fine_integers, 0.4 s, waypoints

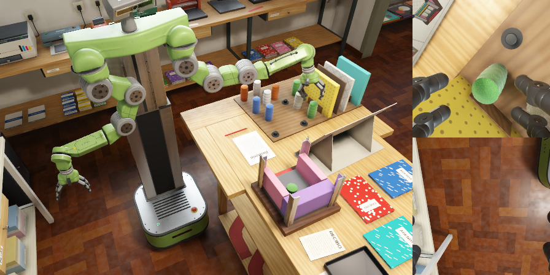R 128 -472 806, 2 -14 -99, 0 99 -14, 126, tips 18 -74 147, 18 74 147, -18 74 147, -18 -74 147. L 251 833 1027, 24 19 -95, -70 -65 -31, 64, tips 19 40 146, 18 -40 146, -18 -40 146, -18 40 146. Base. Camera 1273 -166 2070, -67 25 -70, 40 92 -6
12774,-47239,80644,-26,31095,-2116,12610,1842,-7389,14665,1842,7371,14671,-1842,7370,14671,-1842,-7372,14670,25059,83259,102683,-26129,11483,-2131,6427,1856,4009,14615,1842,-4018,14640,-1842,-3998,14633,-1842,3968,14633,0,0,0

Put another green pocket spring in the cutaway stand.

12790,-47249,80643,-28,31116,-2116,12610,1842,-7381,14669,1842,7362,14675,-1843,7362,14675,-1843,-7362,14675,23784,85025,100503,-26052,10733,-1961,6453,1856,3985,14614,1842,-3997,14641,-1842,-3975,14634,-1842,3985,14635,-11,2,1
